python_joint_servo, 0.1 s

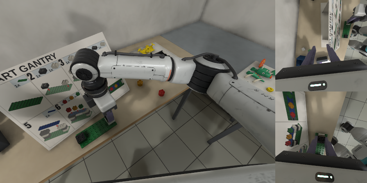R joints 76 -3 -83 88 76 -97 146, 377 91 855, 0 0 -100, -84 -54 0, 30. L joints 133 66 -111 89 -69 100 -19, 456 394 1098, 12 -12 -99, -68 -73 0, 48. Torso joints 329. Base. Head -6 52. Camera 145 -8 1292, 62 -6 -78, -10 -100 0
right.servo_j([1.327, -0.045, -1.445, 1.531, 1.322, -1.692, 2.549])
right.gripper.move(0.030)
left.servo_j([2.330, 1.153, -1.935, 1.559, -1.213, 1.749, -0.332])
left.gripper.move(0.048)
torso.move(0.329)
base.move(0.000, 0.000, 0.000)
head.move(-0.100, 0.901)

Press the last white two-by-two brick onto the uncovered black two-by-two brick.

right.gripper.move(0.016)
left.servo_j([2.354, 1.149, -2.005, 1.529, -1.238, 1.708, -0.229])
